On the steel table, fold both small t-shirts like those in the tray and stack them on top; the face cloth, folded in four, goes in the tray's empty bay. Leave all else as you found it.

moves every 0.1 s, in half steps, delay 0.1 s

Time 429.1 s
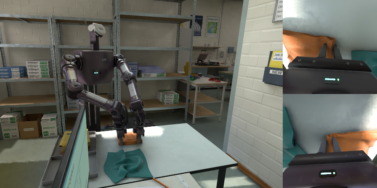C514 R466666540508599513477489597018e393568534 L495666547493599509524511404022e477559601

R497504499497500499494 L496504508498500501494
hold
R500504500500500500495 L498504505498500501494
L498504505
R498504501498500501497 L498504505500500500496
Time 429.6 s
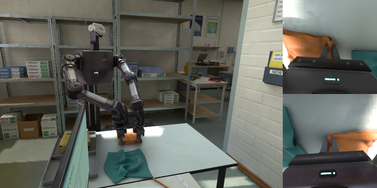C514 R466666540508599513476489597011e393568534 L495666547493599509524510404013e479559602

hold
R497506499 L498506505500500500497
hold
R498504501500500500497 L498504507498502501497
hold
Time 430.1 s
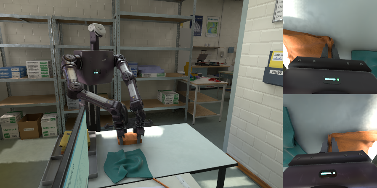C514 R466666540508599513476489597009e393568534 L495666547493599509524511403010e477559602

R499506498500500500497 L498506507500500500497
hold
hold
hold
R498504501498500501497 L498504507498500501497
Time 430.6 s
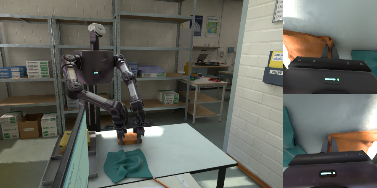C514 R466666540508599514476489596009e393568534 L495666547493599509524511403009e476559601

R498502501498500501504 L496500508498500501504
R497498499 L496498508
R498492501 L498492507
R497484503497500499500 L499484509
R497476503 L497476510499500498504
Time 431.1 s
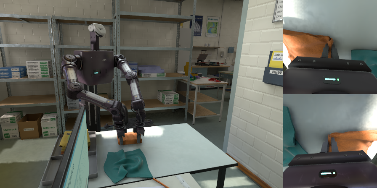C514 R466665540508599513476489596009e392568533 L495665547492599509523510403008e481558603

R497470503 L497468510
R496464506498500501500 L498462511
R496456508 L498456511498498501500
R497450510497500499500e497478486 L498448511496498501500
R496444512496498499500 L497440514496498499500
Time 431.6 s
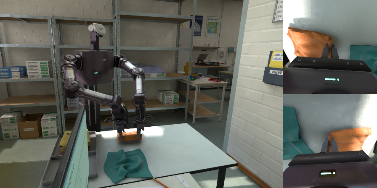C514 R465654541508599511476492597008e389564529 L495654548493600507524508403008e496549609

R495436517496496499500e500468483 L496434518496496499500
R496430518495496498500e505454479 L496430523496496499500
R494428519495496498500e509442478 L494428524494496500500
R493428517496496499500e512438481 L492428524494496502500
R495430515496496499500e513434483 L492430524496496501500e525456529
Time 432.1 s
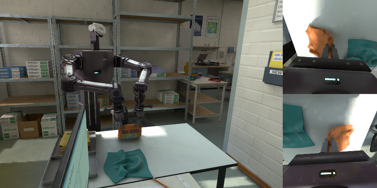C514 R465635546510599506472497596008e389551523 L494635554493600501528503404008e510539621

R493432509496492499500e507432485 L490434520496492499500e522450524
R489434506495488498500e503430486 L488434519496488499500e515450524
R487436505497488497500e498428488 L483436519494488502500e515452524
R486436503497488497500e495426491 L483436517494488502500e511460524
R486438503497486497500e494434494 L483440517496486499500e507456521
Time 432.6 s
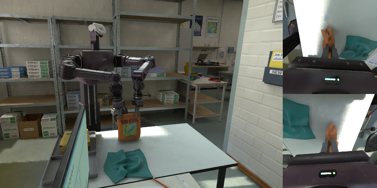C514 R462618547511599503464501593008e388535520 L491618558493600495536498407008e515527628

R488444502497486497500e493442498 L481444518496486499500e505460519
R490450502495486498500e494444502 L484448514496486499500e507472521
R494454502495484498500e498448505 L485454512496486501500e504472516
R497460499497482499500e496452506 L487460511496482499500e500466513
R501462496497478499500e493464505 L489464510495478498500e500474511
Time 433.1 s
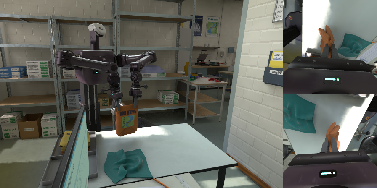C514 R460603547514599501450506586008e385515519 L487603562495599489551494414008e518515636

R502464495497478497500e492476503 L488464509495478498500e500482511
R502466495497478497500 L488466509497478499500e498480507
R504470492497478497500 L490470508497480499500e495472504
R507472489496480495504 L492472507497480497500e496474506
R507478489497482497500 L492478507497480497500
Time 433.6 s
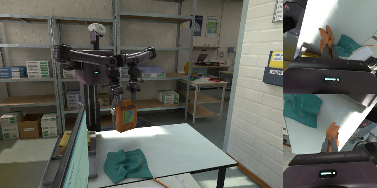C514 R462595545517599501433511574008e383509520 L484595564499599485567489427008e517508639

R505482490497482497500 L493482505497484499500
R505486492497484497500 L495486504497486499500
R505488492497488499500 L495488504497488499500e496484501
R504492494499492498500 L497492503497490499500e494480500
R503494497499494498500 L497494503497492499500e495488498
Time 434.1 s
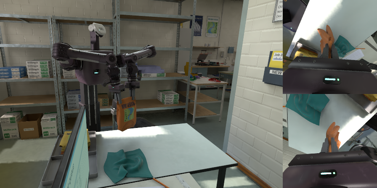C514 R464591542518598501424513564008e382507520 L484591565503598483576487436008e516505640

R501496497497494499500
L496498501500498500500
R500498500 L498498501500498500500
L499498503
hold
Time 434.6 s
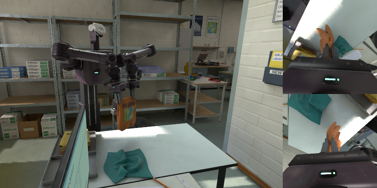C514 R464591541519598501423514562008e382507520 L483591565503598482577486438008e516504640

hold
hold
hold
hold
hold
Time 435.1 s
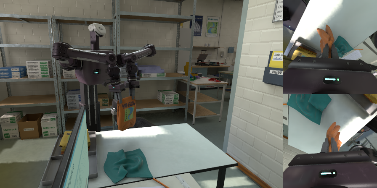C514 R464591541519598501423514562008e382507520 L483591565503598482577486438008e516504640

hold
hold
hold
hold
B500500499
B497499492
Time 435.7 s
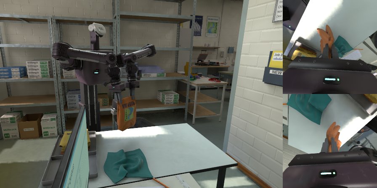C514 R464591541519598501423514562008e382507520 L483591565503598482577486438008e516504640

B492498480
B487497467
B482495455
L492496501 B478494445
B475494437
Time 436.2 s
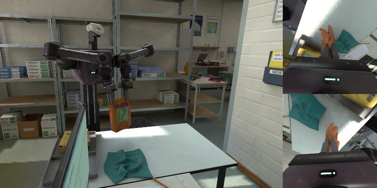C514 R443591537518598498432514572008e358507528 L465591558501598482568486428008e508504628

B473494431
B472494428
B472494427
B473494428
B474494432
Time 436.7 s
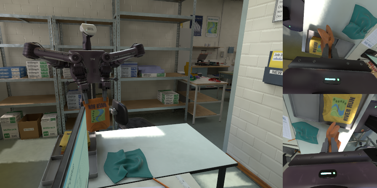C514 R401591538517598493454514588008e317507553 L428591552496598482546486412008e488504607

B477494440
B480495449
B484496459
B489497470
B494498484
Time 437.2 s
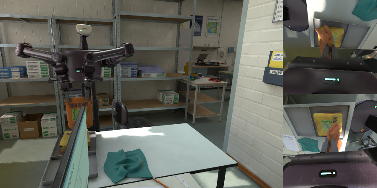C514 R375591545516598490470514594008e297507572 L404591554493598483530486406008e474504598

hold
hold
hold
hold
hold
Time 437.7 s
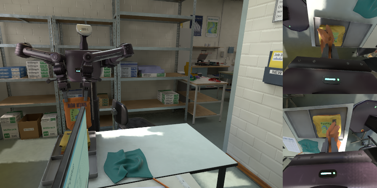C514 R373591546515598490472514595008e293507576 L402591554492598484528486405008e472504597

hold
hold
hold
hold
hold
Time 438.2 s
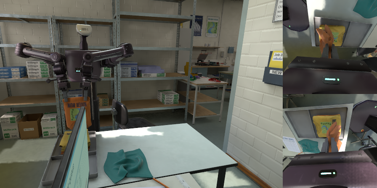C514 R373591546516598490472514595008e293507576 L402591554492598483528486405008e472504597

hold
hold
hold
hold
hold
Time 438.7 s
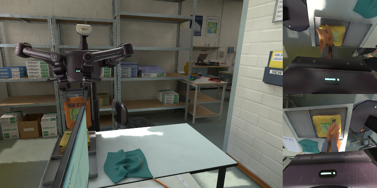C514 R373591546516598490472514595008e293507576 L402591555492598483528486405008e472504597

hold
hold
hold
hold
hold
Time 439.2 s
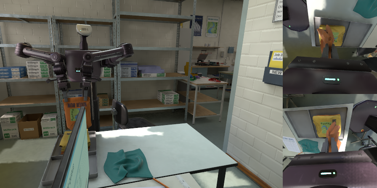C514 R373591546516598490472514595008e293507576 L402591554492598483528486405008e472504597

hold
hold
R501498497 L501498497
R501498491 L503498490
R503500480497502499500 L503500480498502501500
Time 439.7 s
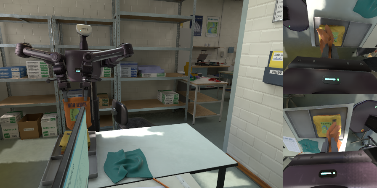C514 R373591545516598490472514595008e294507576 L402591553492598483528486405008e471504597

R506500468 L506500468496502499500
R508500457497500499500 L509500454
R509500448495502498500 L511500447496502499500
R510502445495502498500 L511502443494502500500
R510504445495502498500 L511502443494502500500
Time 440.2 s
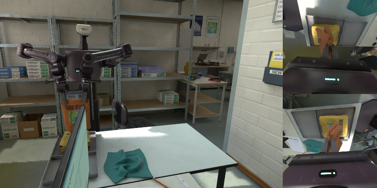C514 R375591532517598487473518595008e298508574 L404591540492598480527483405008e469505595

R510504445495502498500 L512502445494502500500e480504486
R511504447495502498500 L511504447493502498500e478500487
R510504452494502496500 L511504449493502498500
R509506454495502498500 L513506453494502500500
R510510456495502498500 L511510455494502500500
